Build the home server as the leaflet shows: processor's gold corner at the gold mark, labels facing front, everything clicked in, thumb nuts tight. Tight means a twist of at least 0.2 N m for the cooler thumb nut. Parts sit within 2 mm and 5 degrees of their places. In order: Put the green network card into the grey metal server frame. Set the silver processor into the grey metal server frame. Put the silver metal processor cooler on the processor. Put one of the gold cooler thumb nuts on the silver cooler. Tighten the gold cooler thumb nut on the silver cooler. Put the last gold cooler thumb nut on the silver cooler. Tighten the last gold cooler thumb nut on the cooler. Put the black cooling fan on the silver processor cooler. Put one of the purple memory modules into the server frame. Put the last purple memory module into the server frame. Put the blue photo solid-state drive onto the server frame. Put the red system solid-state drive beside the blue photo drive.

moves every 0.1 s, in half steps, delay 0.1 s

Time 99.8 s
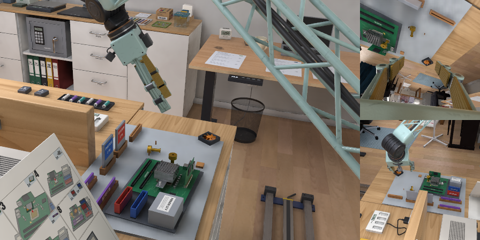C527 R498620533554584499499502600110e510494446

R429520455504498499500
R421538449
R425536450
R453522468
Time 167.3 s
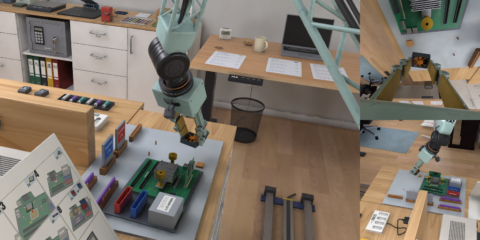C527 R521640508524586545413499550055e526459426

R453470406496486499500
R453470408497484499500
R456474410497484499500
R459494419496486501500
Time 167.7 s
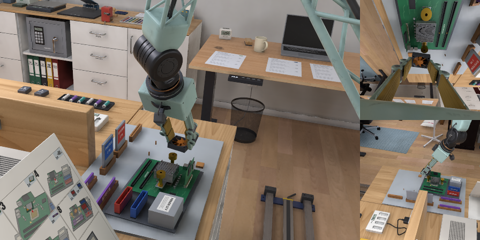C527 R511633488519586548408499539055e521450412

R466518432496486501500
R477540459496490499500
R489548481
R497534497
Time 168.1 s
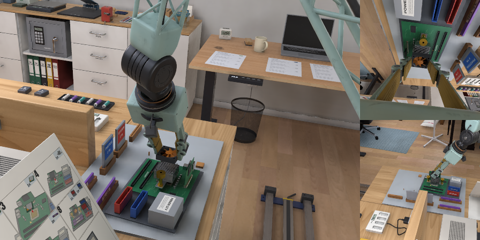C527 R505637476516586548405500532055e514453410

hold
hold
hold
hold
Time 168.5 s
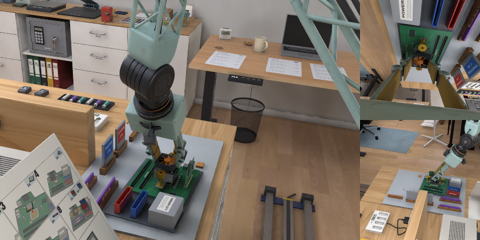C527 R504640476516587547405500532055e514454411

hold
R500502500
R500506500
R501514502
R501520502
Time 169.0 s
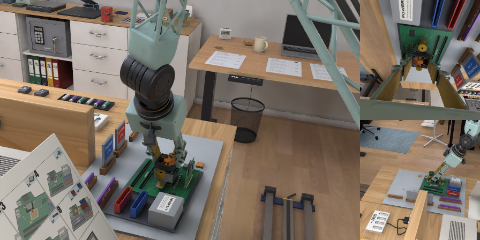C527 R504641476516587547405500532055e514455412

R501524502
R500522500
R503520501500498500500
hold
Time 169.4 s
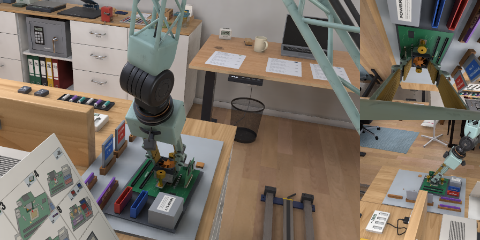C527 R504643477516586548405500532055e512457413

hold
hold
R502510499
R501500497
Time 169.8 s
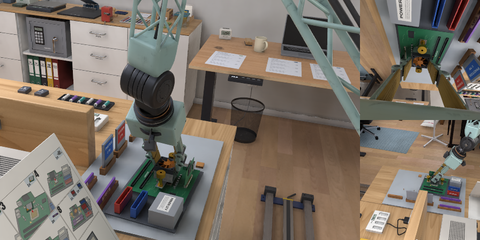C527 R504643477515586549405499532055e512457413

hold
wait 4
R501500497498500501510
hold
hold
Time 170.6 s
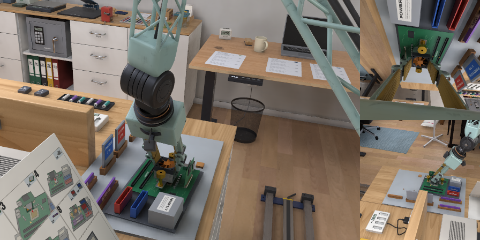C527 R504643477515586549405499532055e512457413

hold
R500500500
hold
hold
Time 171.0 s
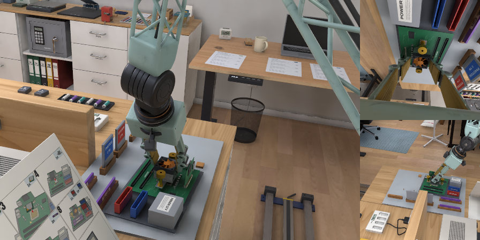C527 R505644476515586548405499532065e512456413

hold
R495474493497498499500
R491452486497496497540
R488456483493490492540
R483484489487484486540
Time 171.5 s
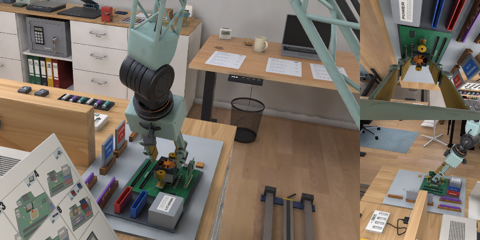C527 R503637474515587547404501529068e515451407

R482500489482480485540
R481498488480480486540
R479498488480480490540
R476500487478478493528
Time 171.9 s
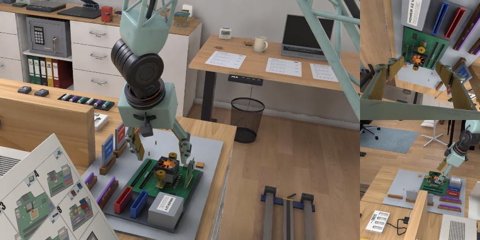C527 R499636472518590539402514515124e515450406

R478500486477478495500
R479500488478478499500
R479502488478478503500
R479500488479476505500
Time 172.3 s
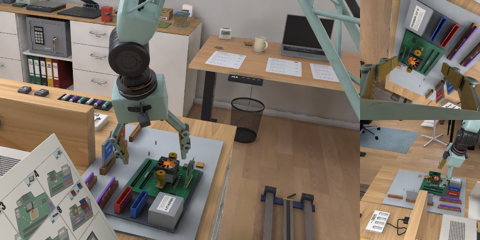C527 R495636469516595528402518496144e517450407

R479500488479476507500
R479500488480476509500
R479498488482476510500
R479500488483474512500
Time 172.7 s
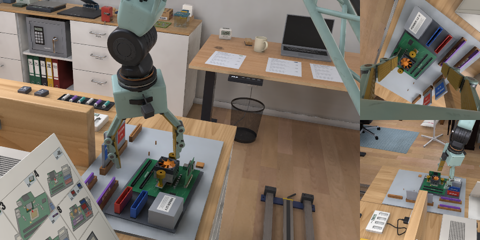C527 R490636466509598517403512477144e520449409

R480500486484474514500
R481500488486474515500
R481500488489474517500
R479500488489474518500
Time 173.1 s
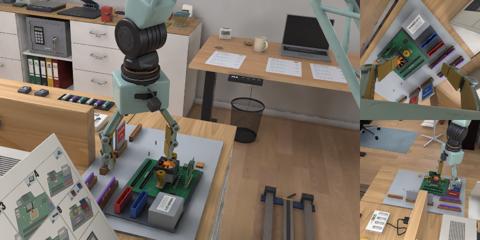C527 R485635464498600508409501458144e524448411

R479500488491474518500
R481500488495474517500
R481500488498474518500
R480500486500474517500
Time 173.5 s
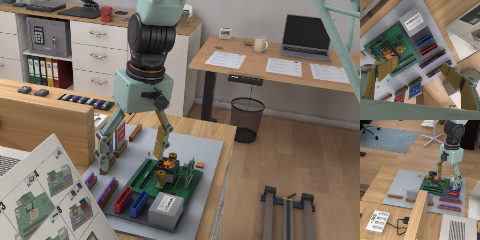C527 R481635461486599502419490442144e527448413

R479500488501474516500
R479500488503474516500
R481498488505474515500
R481498488507474514500
